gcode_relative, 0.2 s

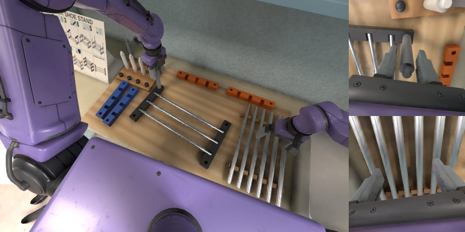R 399 -300 84, 0 0 -100, 0 100 0, 94. L 515 255 144, 1 0 -100, 94 -34 1, 38. Base. Head 20 64. Camera 108 21 635, 41 15 -90, 34 -94 0

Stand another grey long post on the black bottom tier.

T2 G91 G1 X0.1 Y-0.1 Z17.0
